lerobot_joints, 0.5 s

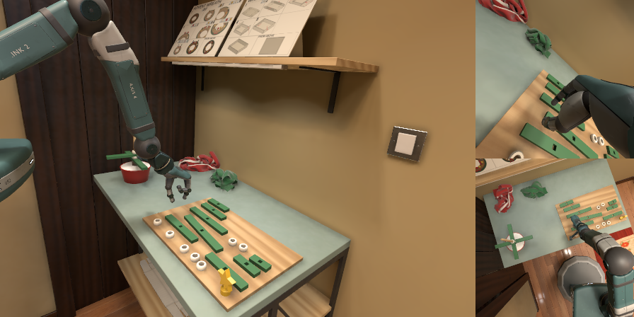R joints -20 45 119 -21 2, 539 187 92, 0 2 -100, 95 31 0, 18, tips 15 24 124, 15 70 126, 6 43 74. Torso joints 756. Base. Camera 413 -659 520, 35 88 -30, 93 -35 8
{"j1.pos": -19.6, "j2.pos": 45.3, "j3.pos": 119.0, "j4.pos": -21.5, "j5.pos": 2.1, "grip.pos": 19, "thumb_x.pos": 14.8, "thumb_y.pos": 23.7, "thumb_z.pos": 124.3, "index_x.pos": 15.2, "index_y.pos": 69.8, "index_z.pos": 125.7, "middle_x.pos": 6.5, "middle_y.pos": 43.2, "middle_z.pos": 73.8, "t1.pos": 755.5, "forward.pos": 0.0, "left.pos": 0.0, "turn_left.pos": 0.0}

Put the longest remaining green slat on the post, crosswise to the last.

{"j1.pos": -7.3, "j2.pos": 49.7, "j3.pos": 115.6, "j4.pos": -22.8, "j5.pos": -11.4, "grip.pos": 18, "thumb_x.pos": 14.5, "thumb_y.pos": 23.5, "thumb_z.pos": 125.0, "index_x.pos": 14.8, "index_y.pos": 69.6, "index_z.pos": 125.7, "middle_x.pos": 6.5, "middle_y.pos": 43.2, "middle_z.pos": 74.0, "t1.pos": 755.5, "forward.pos": 0.0, "left.pos": 0.0, "turn_left.pos": 0.0}
